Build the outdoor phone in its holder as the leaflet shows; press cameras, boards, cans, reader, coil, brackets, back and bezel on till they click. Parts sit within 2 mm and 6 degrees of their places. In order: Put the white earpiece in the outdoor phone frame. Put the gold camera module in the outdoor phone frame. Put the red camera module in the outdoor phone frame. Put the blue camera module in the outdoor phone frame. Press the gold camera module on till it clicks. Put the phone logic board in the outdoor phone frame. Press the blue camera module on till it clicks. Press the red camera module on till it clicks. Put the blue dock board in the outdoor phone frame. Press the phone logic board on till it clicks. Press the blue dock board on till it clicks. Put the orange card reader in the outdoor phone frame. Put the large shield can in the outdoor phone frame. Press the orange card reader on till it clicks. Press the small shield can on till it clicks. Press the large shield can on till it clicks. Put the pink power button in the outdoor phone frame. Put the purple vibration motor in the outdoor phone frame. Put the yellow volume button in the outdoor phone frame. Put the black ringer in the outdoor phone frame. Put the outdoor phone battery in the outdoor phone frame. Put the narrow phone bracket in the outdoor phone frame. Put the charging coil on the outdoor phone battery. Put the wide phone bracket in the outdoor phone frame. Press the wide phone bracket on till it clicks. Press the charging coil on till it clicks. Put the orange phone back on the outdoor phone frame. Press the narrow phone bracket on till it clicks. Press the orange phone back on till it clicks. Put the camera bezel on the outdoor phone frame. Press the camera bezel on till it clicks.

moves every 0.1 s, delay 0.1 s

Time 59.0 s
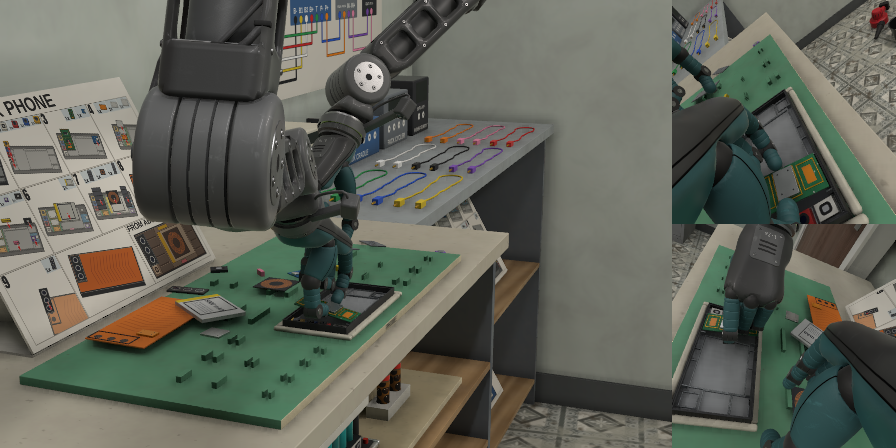C514 R497585581511599491433501426054t516502625i515599626m506543574r490540566e563485650 L496598544498600501464500407017t517475607i517432608m507455564r489458557e478531434

Rt499486498 Lt501496499i501505498
Rt500494499
hold
R500500500500501500500t500503501i500498501
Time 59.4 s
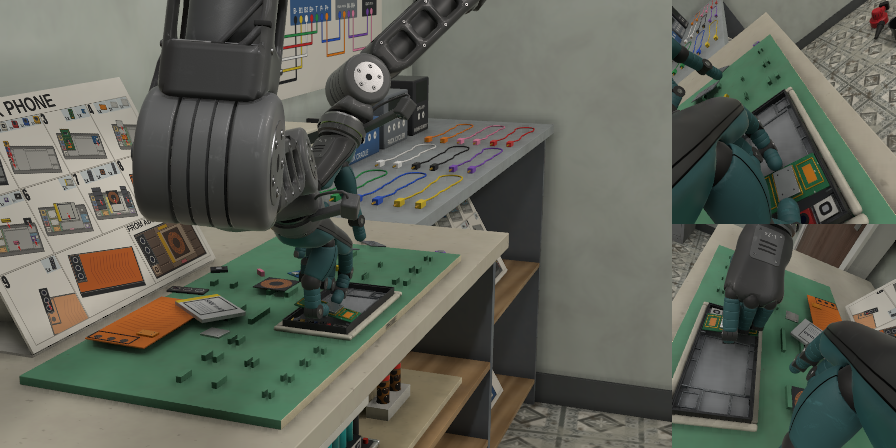C514 R497585581511599491433501426072t515488623i515606624m506543574r490540566e563485650 L496598544498600501464500407017t517476607i518432608m507455564r489458557e478531434

R499501501500505500500t500512502i500488502 L499502500497500494500
R498502503501511500500t500513501 L498504500494499485500
R497504505501519501500t500511499i500487498 L497503501494499486500
R497505505501526501500t500508495i500489491 L498501501497500493500
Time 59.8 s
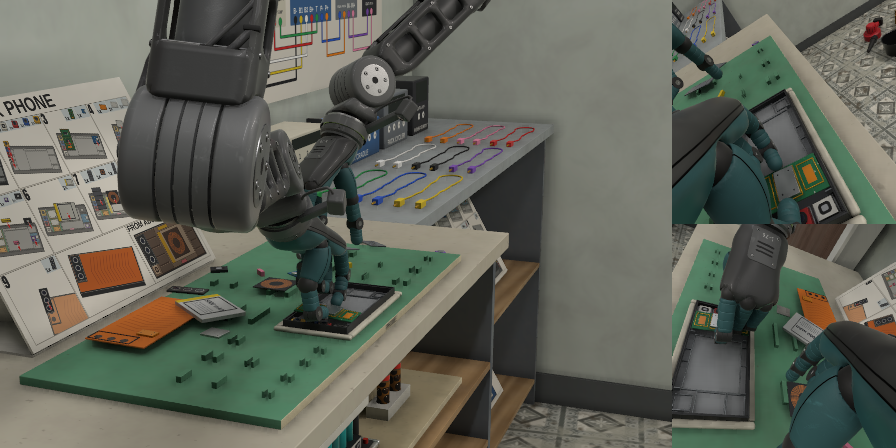C514 R497586582510599491425501434054t515500625i515594626m506543574r490540566e564485650 L496599543511599496465500406017t517476607i518432608m507455564r489458557e475532435

R497506506501531501500t500510489i500487484e536513473 L502501499
R495507507502536501500t501512484i501489485e546519459 L501501499
R494508509503540501500t501510487i502490491e550524445
R495508510503544500500t501511492i501497497e547527435
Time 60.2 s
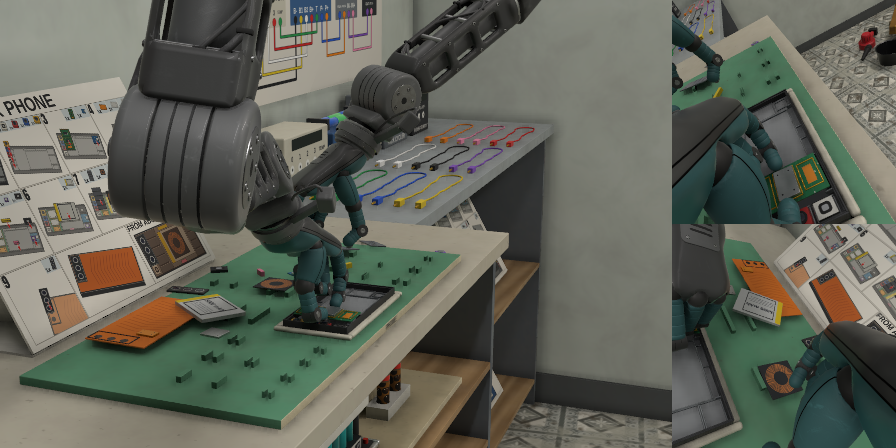C514 R494589585503599489402500481029t516515609i516576608m506543574r490540566e583492634 L496599544514599494465500406017t517476607i518432608m507455564r489458557e473532437

R495509511503546500500t500503497i501495499e536528432
R493509511504547500500t500505499i500497500e527530424
R492508510504547499500t500500499i500498499m500500499r500500499e518532413
R493507508503543499500t500502500i500499500m501500500r499500500
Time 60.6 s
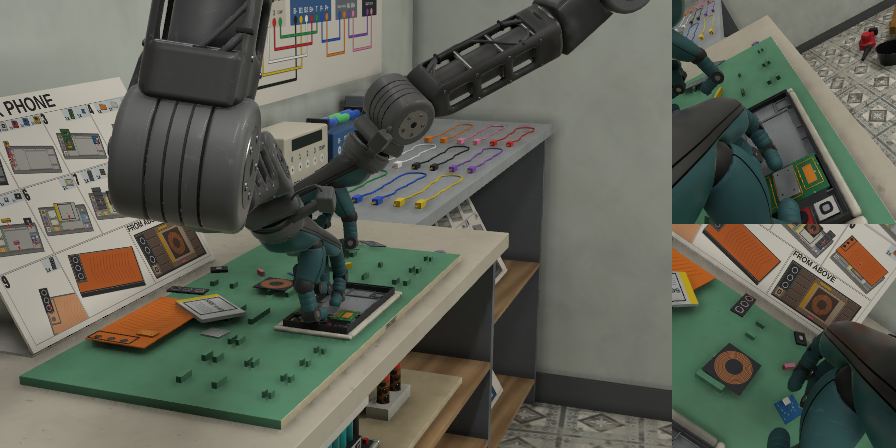C514 R492592589497600493411500545021t516521606i517571607m506543574r490540566e595504604 L496599544514599494465500406017t517476607i518432608m507455564r489458557e473532437

R494507507502537499500t500499500i500498500r499500500
R495506506502528499500t500502500i501496500m500500497r500501498
R495504504501520499500t500501500i500499500m499500500r501500500
R498503502501511499500i500501500
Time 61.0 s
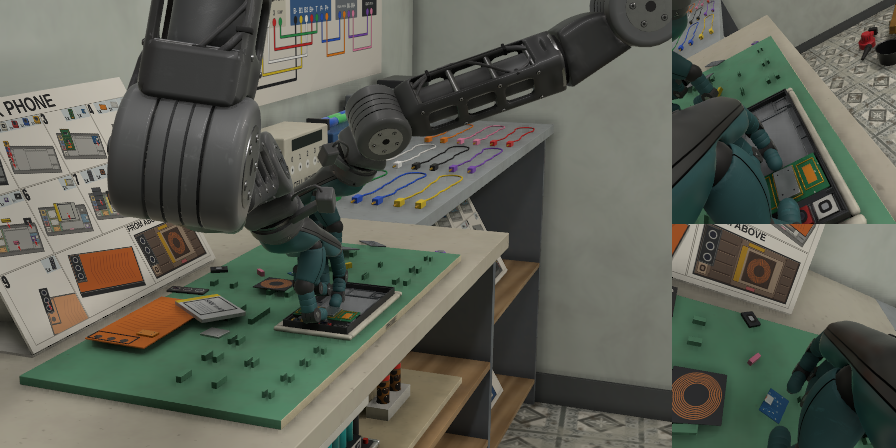C514 R489595592495600496438500578019t516522606i517569607m506543572r490541565e593512578 L496599543514599494465499406017t517476607i518432608m507455564r489458557e473532437

R499502501m500500502
R500501500500501500500
hold
R500500499500500500500
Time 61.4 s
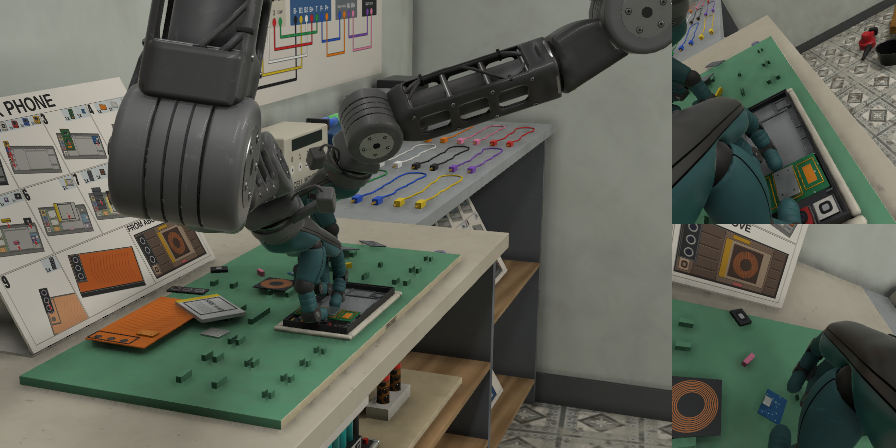C514 R489595592495600497441500581019t516523606i517570607m506543574r490540566e592513576 L496599543514599494465500406017t517476607i518432608m507455564r489458557e473532437

hold
hold
L500500501499501499500
L500500501498502499500
hold
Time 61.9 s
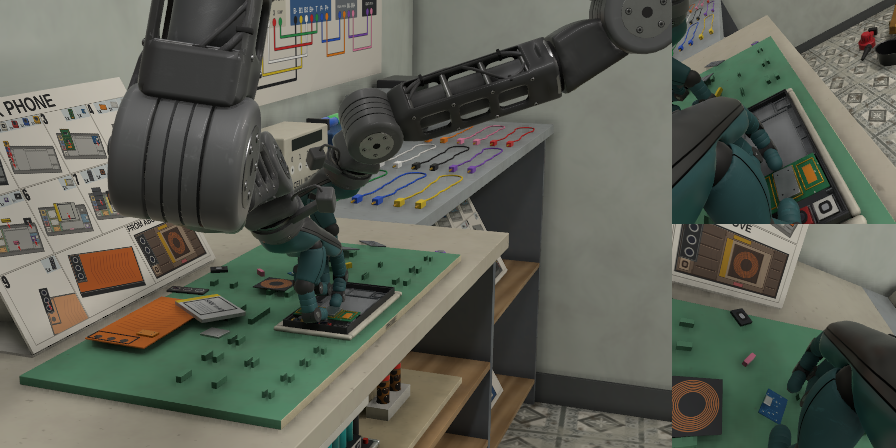C514 R489595592495600497441500581019t516523606i517570607m506543574r490540566e592512576 L496599544515599493464499407017t517476607i518432608m507455564r489458557e472532438

hold
hold
hold
hold
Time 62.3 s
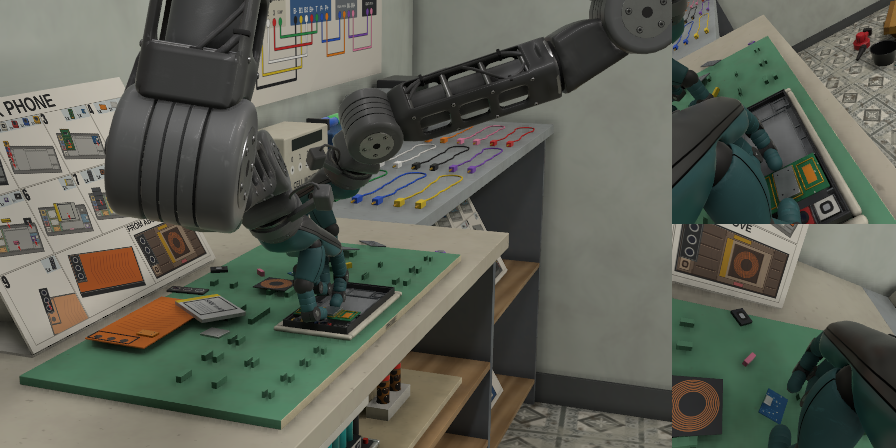C514 R489595592495600497441500581019t516523606i517570607m506543574r490540566e592512576 L496599544515599492463498407017t517476607i518432608m507455564r489458557e472532438

Lt500498499i500502499
Lt501500500i500501500
Lt500502500i500498500
Lt500504500i500496500
Lt499503500
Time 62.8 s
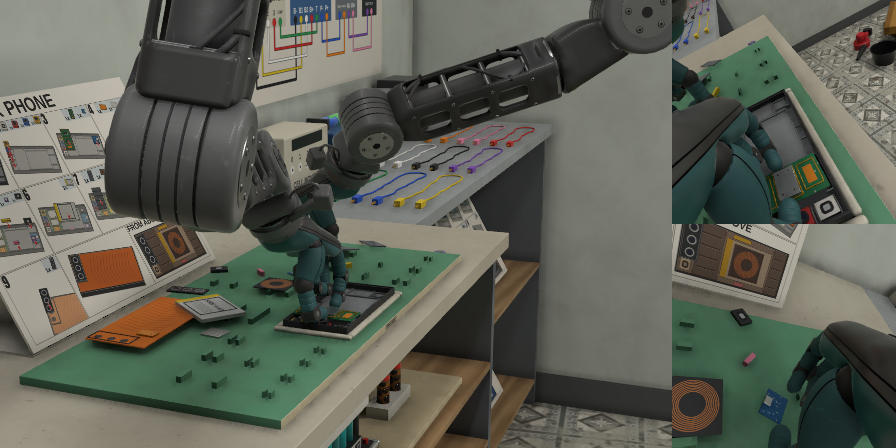C514 R489595592495600497441500581019t516523606i517570607m506543574r490540566e592512576 L496599544515599492463498407018t518477607i518431608m507455564r489458557e472532438

Lt499501500m500501504r500501503
L500499500i499499500m500501507r500501505
L500496500m500501507r501502506
L498489499t500499499m500500505r501501505
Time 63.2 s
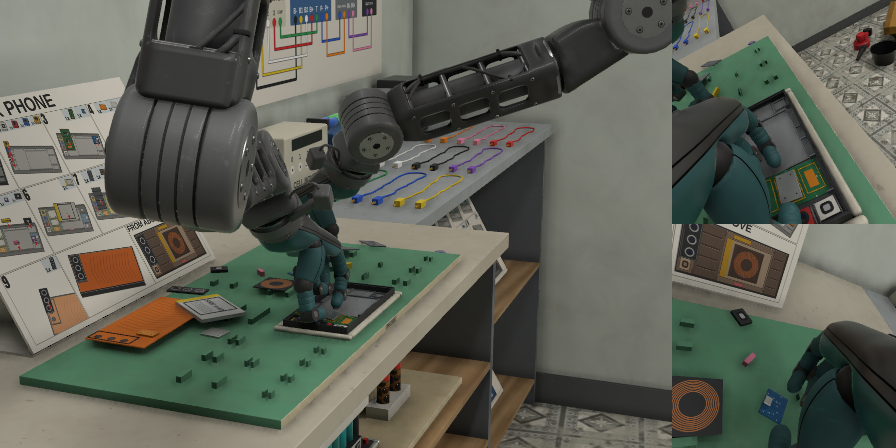C514 R489595592495600497441500581019t516523606i517570607m506543574r490540566e592512576 L496599544515599492463498407022t517479607i517428608m507456569r489459561e472532438

L495481497m500500503r500501504e500498493
L494481496m500500502r500500502
L496489497r500500501
L497496499
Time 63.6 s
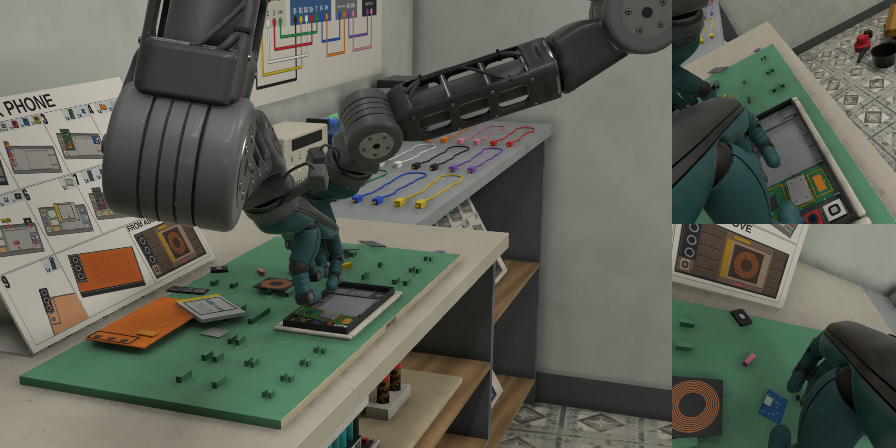C514 R489595592495600497441500581019t516523606i517570607m506543574r490540566e592513576 L494592542515599492463498407021t517478606i517428608m507456573r490460566e472531436

L499499500
Lm500500501
hold
hold
L500497500
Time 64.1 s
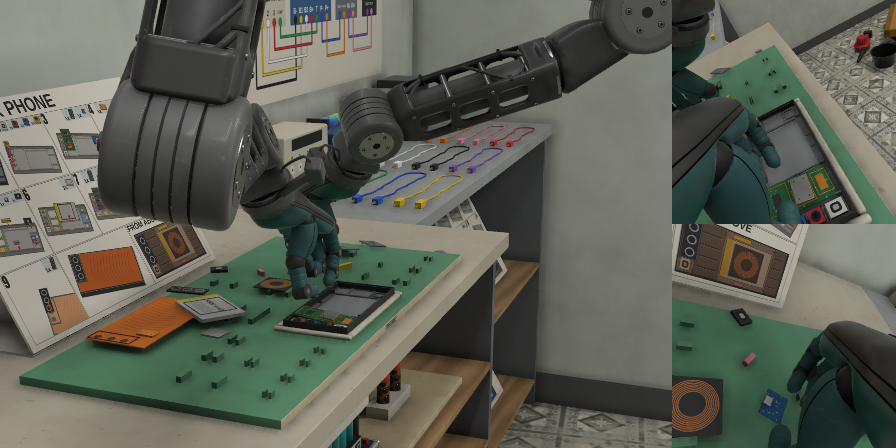C514 R489595592495600497441500581019t516523606i517570607m506543574r490540566e592513576 L494592542515599492463498407020t517478606i517428608m507456574r490460566e472531435

L500495500
L500496500
hold
hold
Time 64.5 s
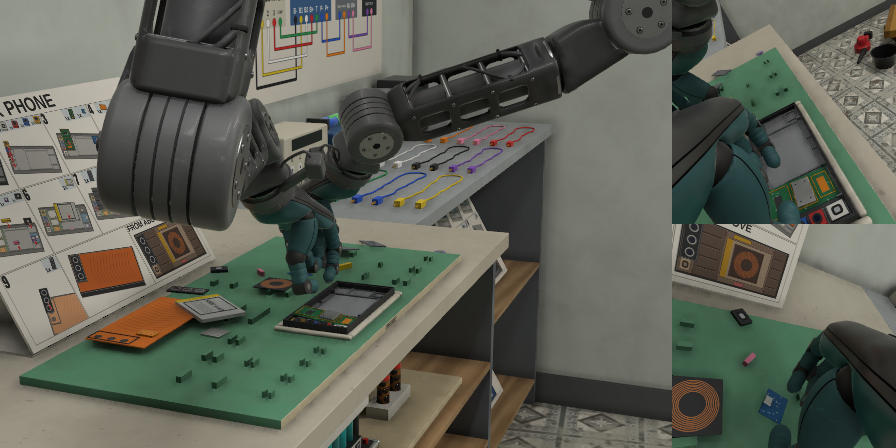C514 R489595592495600497441500581019t516523606i517570607m506543574r490540566e592513576 L494590542515599492463498407020t517478606i517428608m507456574r490460566e472531435

L500500500
Lt513493503i500493503m499500505r500500502
Lt536476501i500472509m498489531r500501516
Lt548456490i504446501m497446550r497475547
Lt537443475i507444490m498403528r493424547
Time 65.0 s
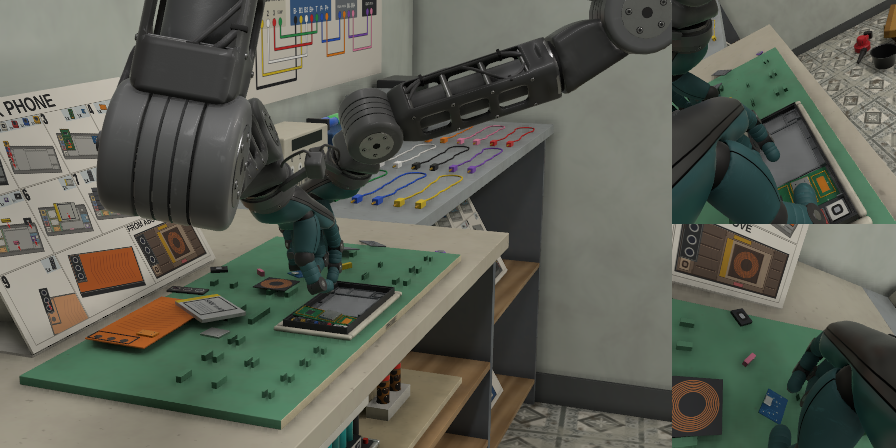C514 R489595592495600497441500581019t516523606i517570607m506543574r490540566e592513576 L494590542515599492463498407021t552457608i517398617m504444609r490459588e472531435

Lt508442466i508465486m500404494r493403517
Lt491460474i507486490r496421483
Lt490481487i504492492m501488491r499472486
Lt495497499i499505505m500507505r500494495
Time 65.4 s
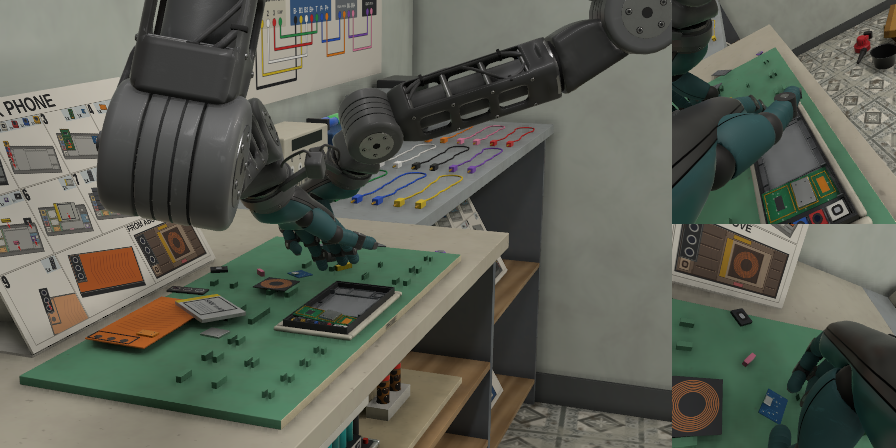C514 R489595592495600497441500581019t516523606i517570607m506543574r490540566e592513576 L494590542515599492463498407029t561399575i526361601m504350606r483360603e472531435

Lt497514509i491535523m499546520r501520512
Lt488529514i490570528m500588501r504569511
Lt476541509i495579515m502588468r506593478
Lt468542496i499553502m503556454r506572453
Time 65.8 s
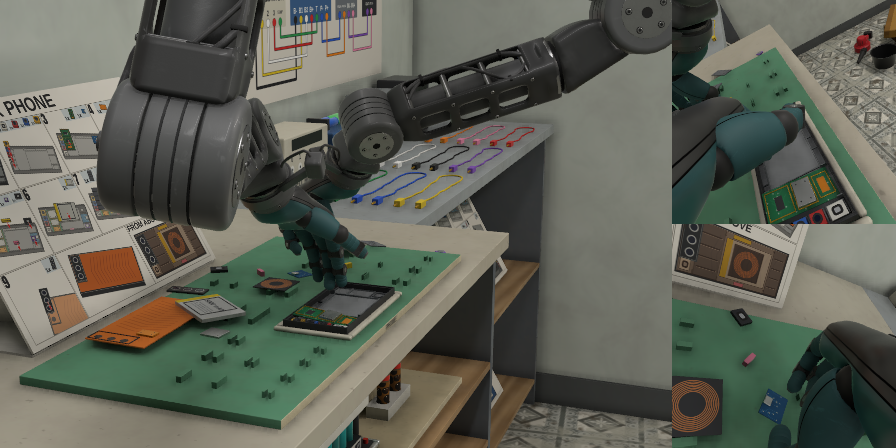C514 R489595592495600497441500581019t516523606i517570607m506543574r490540566e592513576 L494590542515599492463498407000t547425588i516424629m504439610r487431614e472531435

Lt475529493i501524497r503529454
Lt486515496i500507498m500504490
Lt494504497i500503499m500501494r500500492
L500500500500499500500t498502498i501504499m500500495
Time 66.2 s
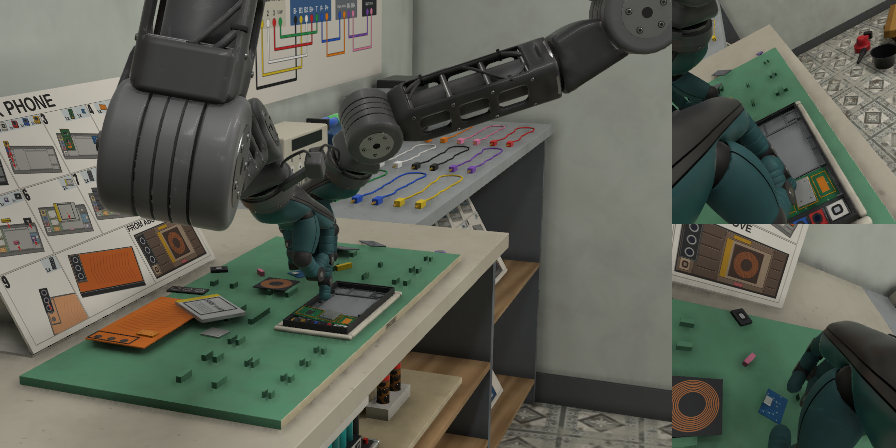C514 R489595592495600497441500581019t516523606i517570607m506543574r490540566e592513576 L494590542515599492463498407000t523454582i517450625m506457578r490460567e471531435

L499500500503496500500t498502499
L498501499506491500500i500502500
L497502498510484501500
L497502498514479503500
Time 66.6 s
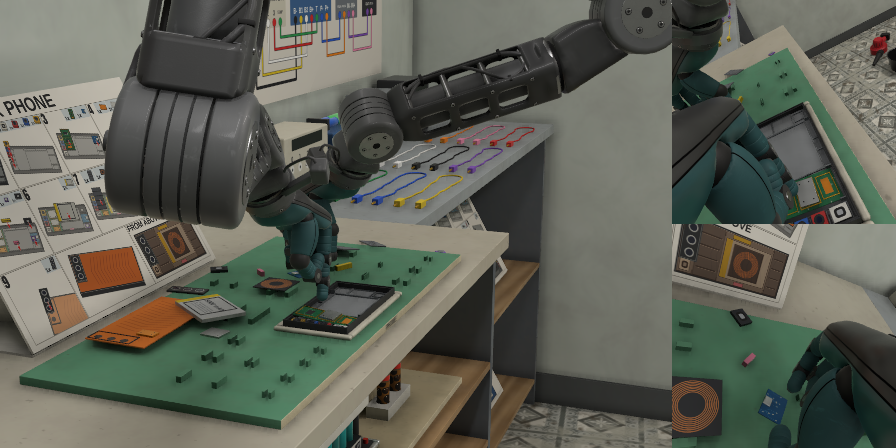C514 R489595592495600497441500581019t516523606i517570607m506543574r490540566e592513576 L493591543514599502475506403000t521456581i517453624m506457575r490460566e476529430

L497503498517475505500
L497504499519472506500i500501500
L498504499519471508500
L500504500518472510500i500500501
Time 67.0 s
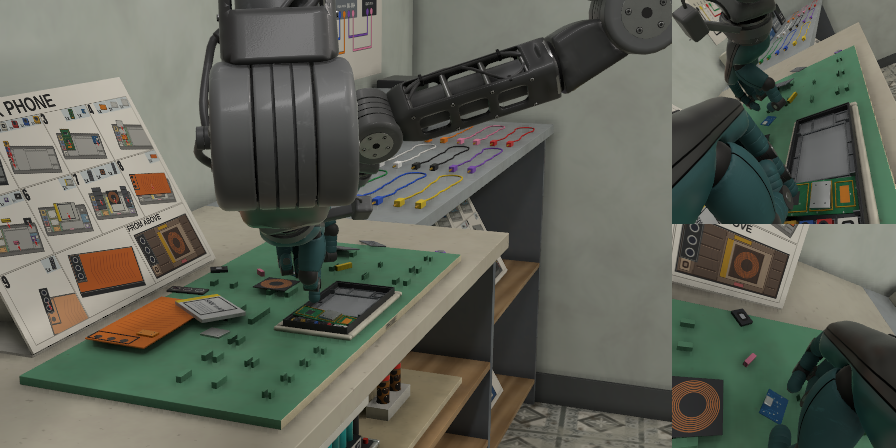C514 R489595592495600497441500581019t516523606i517570607m506543574r490540566e592513576 L491592543501595530510530405000t521456581i517453624m506457575r490460566e501523421

L501504499515476510500
L501505499511480509500
L499504500506486507500
L500504500503491505500
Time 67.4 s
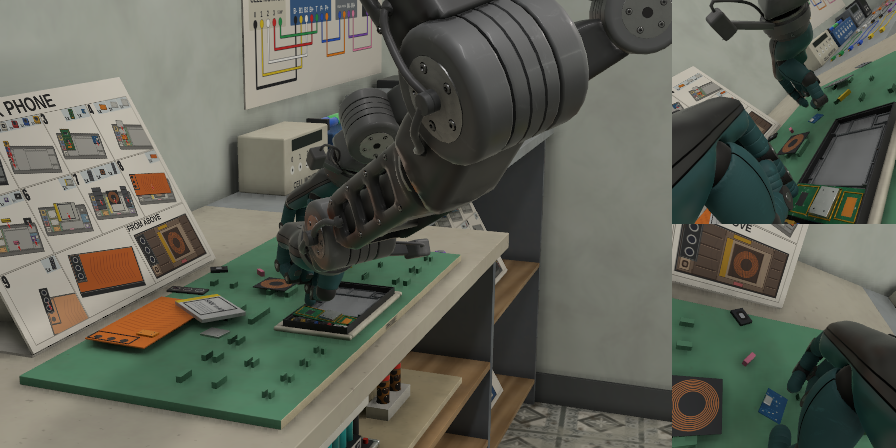C514 R489595592496600497441500581019t516523606i517570607m506543574r490540566e592513576 L491594543480588542531547417000t521456581i517453624m506457575r490460566e531515429

L500505500
L500506500
L499505500
L499503500
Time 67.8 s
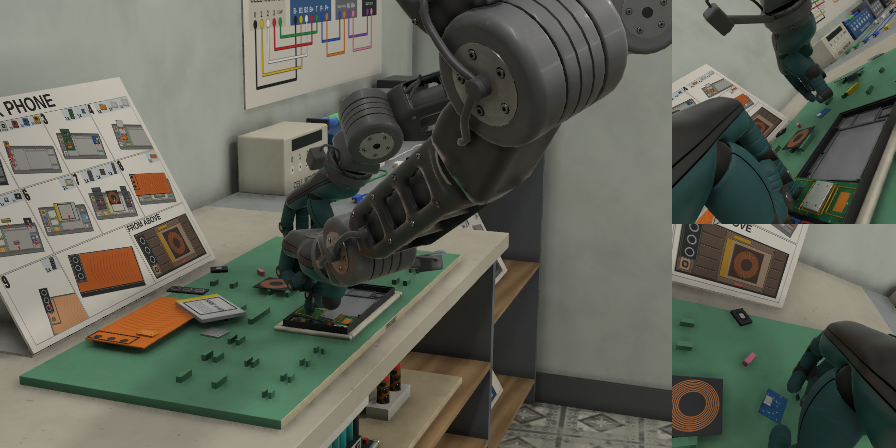C514 R489595592495600497441500581019t516523606i517570607m506543574r490540566e592513576 L491596543476587543533549419000t521456581i517453624m506457575r490460566e534514432

L501501500
L502501499
L503501499
hold
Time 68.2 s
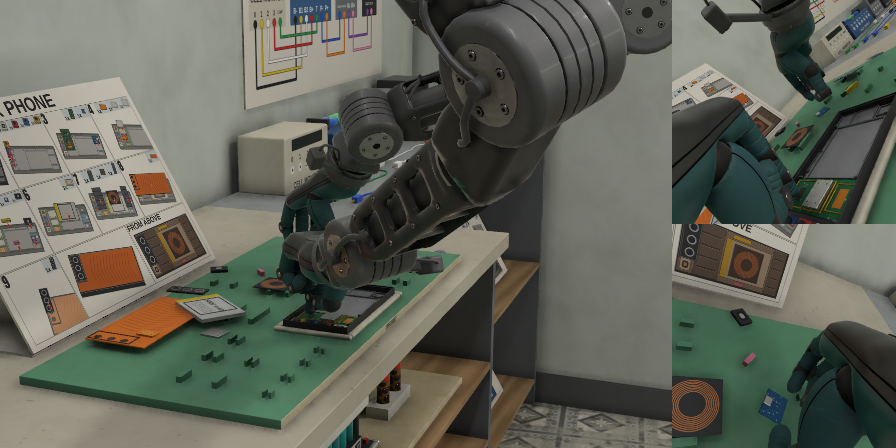C514 R489595592495600497441500581019t516523606i517570607m506543574r490540566e592513576 L491596543476587543533548419000t521456581i517453624m506457575r490460566e534514433

L502500500
hold
L500498500
L499494500499500498500
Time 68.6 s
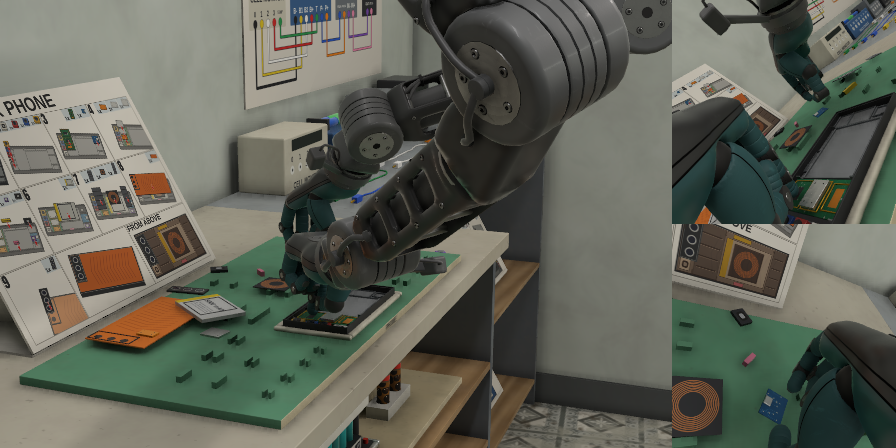C514 R489595592495600497441500581019t516523606i517570607m506543574r490540566e592513576 L492596543476587543533548419000t521456581i517453624m506457575r490460566e534514433

L497488499490501490500
L495484499481502482500
L493482499476503478500e490509502
L493484498475503477500e490516515
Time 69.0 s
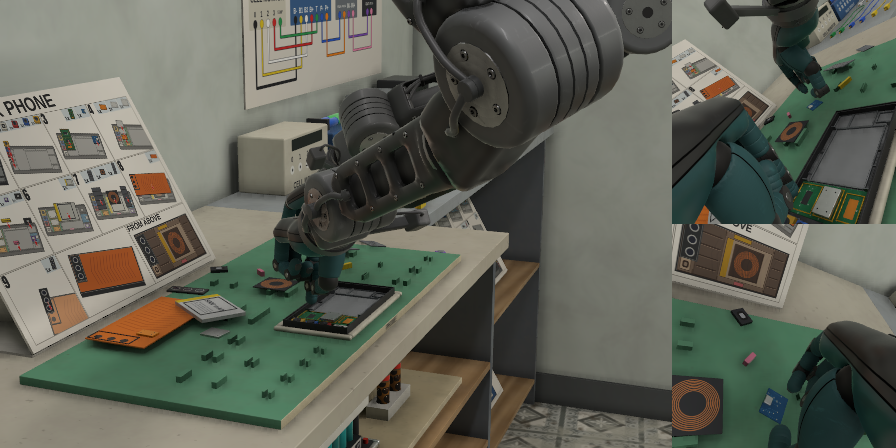C514 R489595592495600497441500581019t516523606i517570607m506543574r490540566e592513576 L490591541496597522539522410000t521456581i517453624m506457575r490460566e532515431

L497488498481503482500e493515518
L499494499490502491500
hold
hold
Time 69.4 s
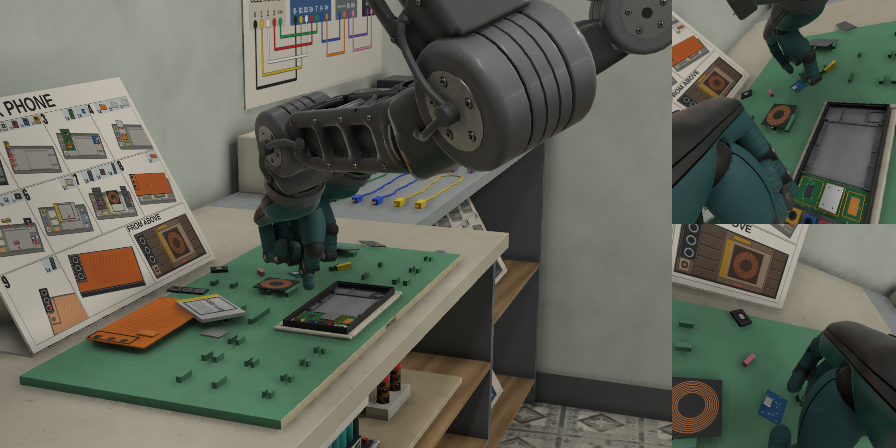C514 R489595592495600497441500581019t516523606i517570607m506543574r490540566e592513576 L490587540513599505538500407000t521456581i517453624m506457575r490460566e530519436

R499501501
R495505504
R492509506
R492510506
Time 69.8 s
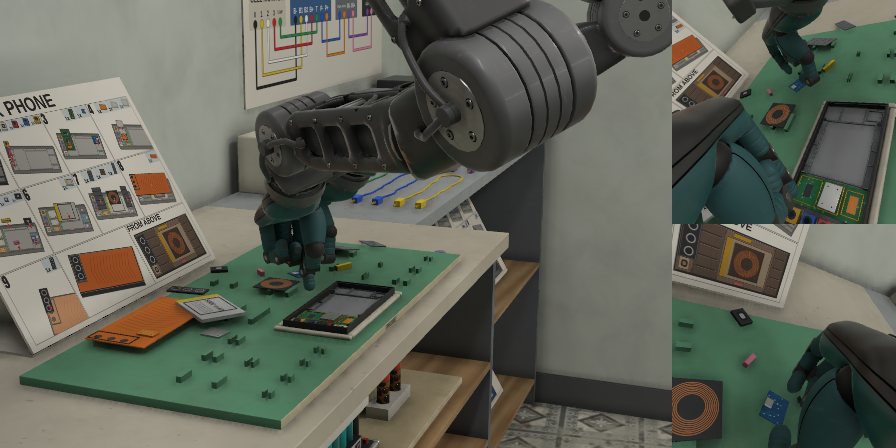C514 R488597593496600497441500581019t516523606i517570607m506543574r490540566e590514576 L490588540513599505538500407000t521456581i517453624m506457575r490460566e530519436

R494509505e493507505
R498506502e496504504
R499503501e498501502
Re499500500
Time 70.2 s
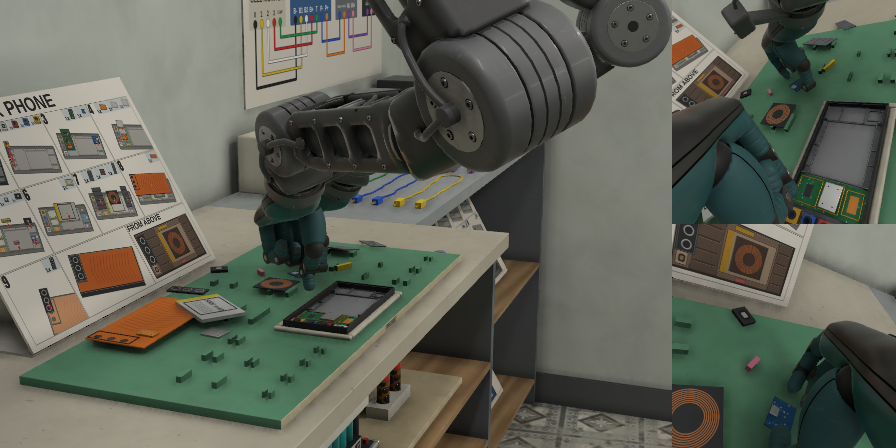C514 R486600594495600497441500581019t516523606i517570607m506543574r490540566e588516578 L490588540513599505538500407000t521456581i517453624m506457575r490460566e530519436

R500500500
hold
R501501500
R501504500
R500505500
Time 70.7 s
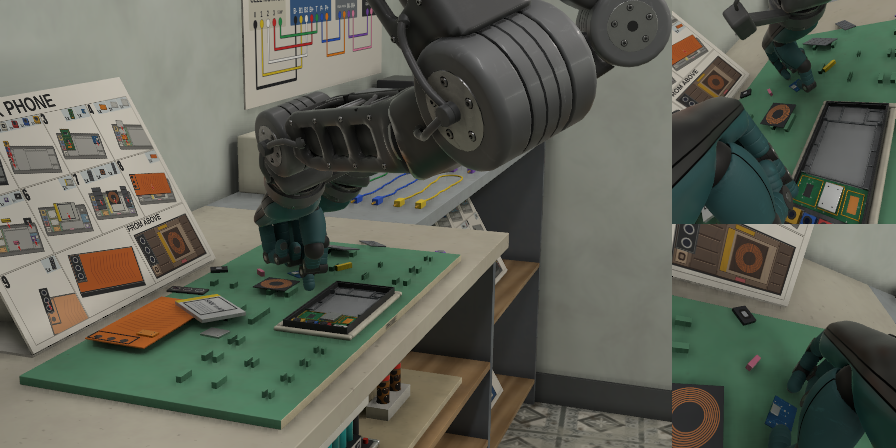C514 R486600594496600497441500581019t516523606i517570607m506543574r490540566e588516578 L490588540513599505538500407000t521456581i517453624m506457575r490460566e530519436

R499505500
R499505500
R500505500
R500500500i500501501
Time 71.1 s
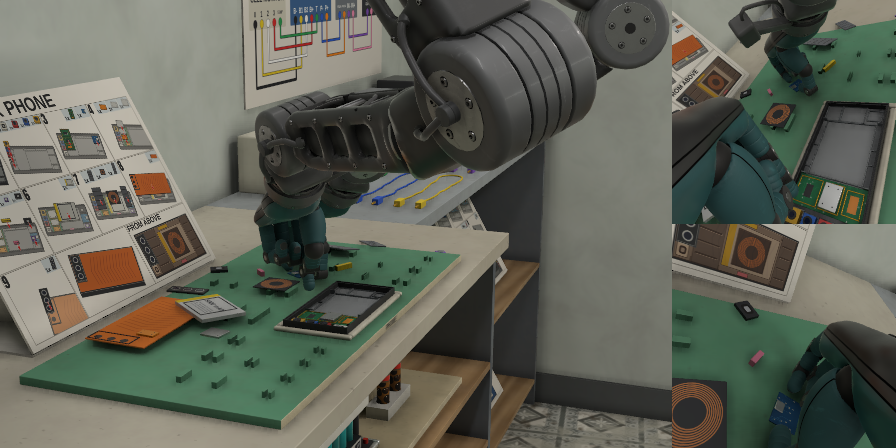C514 R486602594495600497441500581019t516522606i517570607m506543574r490540566e588517577 L490588540513599505538500407000t521456581i517453624m506457575r490460566e530519436

hold
R500500500
hold
Ri499501501
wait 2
R501501500501500500500
R501503500t501505500i500496501
